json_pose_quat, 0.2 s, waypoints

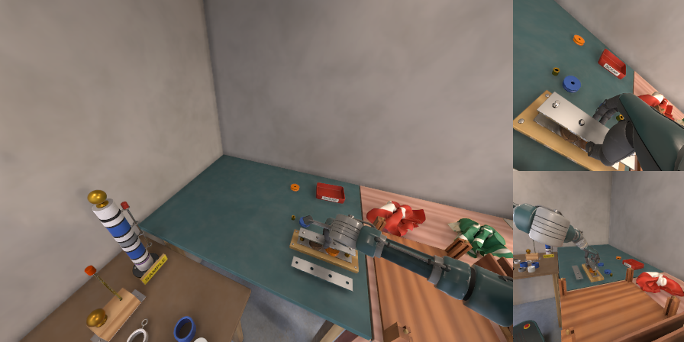R 531 -283 854, 0 1 -100, 91 -42 0, 36, tips 15 21 124, 24 71 125, 6 71 125, -10 41 58, -21 40 53. Base. Camera 142 -6 1453, 82 -1 -57, -2 -100 0
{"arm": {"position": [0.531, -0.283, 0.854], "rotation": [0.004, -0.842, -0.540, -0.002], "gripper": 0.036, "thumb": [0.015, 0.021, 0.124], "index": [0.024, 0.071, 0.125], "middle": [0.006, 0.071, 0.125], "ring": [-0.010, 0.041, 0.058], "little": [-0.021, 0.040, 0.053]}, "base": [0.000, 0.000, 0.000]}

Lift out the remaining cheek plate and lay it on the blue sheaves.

{"arm": {"position": [0.533, -0.284, 0.884], "gripper": 0.021, "thumb": [0.017, 0.050, 0.116], "index": [0.022, 0.057, 0.121], "middle": [0.006, 0.057, 0.120], "ring": [-0.010, 0.041, 0.057], "little": [-0.021, 0.041, 0.051]}}
